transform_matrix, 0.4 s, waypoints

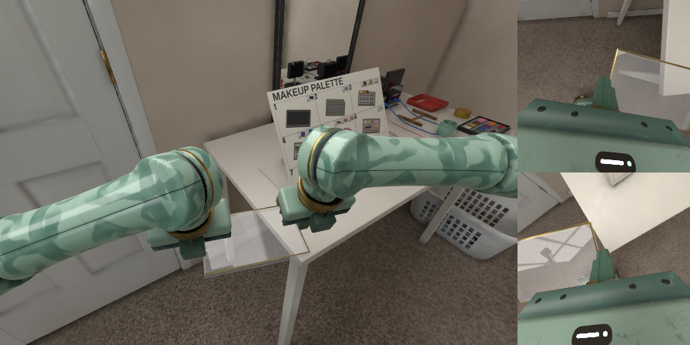R 490 -179 118, 33 -4 -94, -2 -100 4, 0. L 492 21 118, 34 4 -94, 0 -100 -4, 0. Base. Camera 211 -20 489, 76 -19 -62, -25 -97 0
right matrix: 0.944 -0.021 0.329 0.490 -0.007 -0.999 -0.045 -0.179 0.330 0.040 -0.943 0.118; gripper: 0.000
left matrix: 0.939 0.003 0.343 0.492 -0.010 -0.999 0.036 0.021 0.343 -0.037 -0.939 0.118; gripper: 0.000
base: 0.000 0.000 0.000

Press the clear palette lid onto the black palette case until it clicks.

right matrix: 0.946 -0.007 0.324 0.487 -0.007 -1.000 -0.002 -0.169 0.324 0.000 -0.946 0.118
left matrix: 0.940 -0.011 0.342 0.488 -0.012 -1.000 -0.001 0.011 0.342 -0.003 -0.940 0.119
base: 0.003 -0.025 0.006
